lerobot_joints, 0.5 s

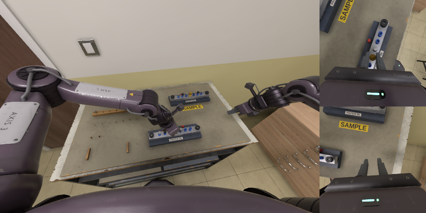R joints 90 90 -92 106 -63 2 -97, 486 -422 146, 39 17 -91, 39 -92 0, 27. L joints 96 19 -108 112 -45 -13 -68, 412 -102 107, 20 -46 -87, -92 -39 0, 18. Torso joints 796. Base. Head -2 50. Camera 133 -5 623, 64 -2 -77, -3 -100 0
{"right_j1.pos": 90.1, "right_j2.pos": 89.6, "right_j3.pos": -92.0, "right_j4.pos": 106.0, "right_j5.pos": -63.2, "right_j6.pos": 2.3, "right_j7.pos": -96.5, "right_grip.pos": 24, "left_j1.pos": 95.6, "left_j2.pos": 18.8, "left_j3.pos": -107.9, "left_j4.pos": 111.6, "left_j5.pos": -45.4, "left_j6.pos": -13.2, "left_j7.pos": -68.5, "left_grip.pos": 17, "t1.pos": 795.9, "forward.pos": 0.0, "left.pos": 0.0, "turn_left.pos": 0.0, "pan.pos": -1.6, "tilt.pos": 49.7}

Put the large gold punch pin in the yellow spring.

{"right_j1.pos": 90.0, "right_j2.pos": 89.5, "right_j3.pos": -92.0, "right_j4.pos": 105.9, "right_j5.pos": -63.2, "right_j6.pos": 2.3, "right_j7.pos": -96.6, "right_grip.pos": 24, "left_j1.pos": 94.6, "left_j2.pos": 18.6, "left_j3.pos": -108.7, "left_j4.pos": 111.0, "left_j5.pos": -44.5, "left_j6.pos": -14.0, "left_j7.pos": -69.4, "left_grip.pos": 0, "t1.pos": 795.9, "forward.pos": 0.1, "left.pos": 0.0, "turn_left.pos": 0.0, "pan.pos": -1.6, "tilt.pos": 49.7}
